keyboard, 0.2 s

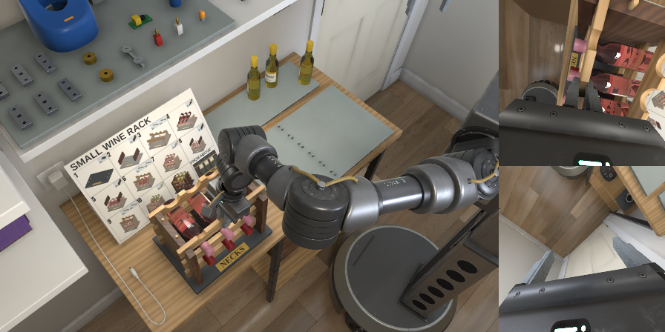R 593 925 1219, 0 100 0, -99 0 -15, 110. L -64 999 475, -16 98 -13, -66 -1 75, 12. Base. Camera 1216, 0 84 54, 100 0 0

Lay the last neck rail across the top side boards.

L> f1 w1 j1 x1
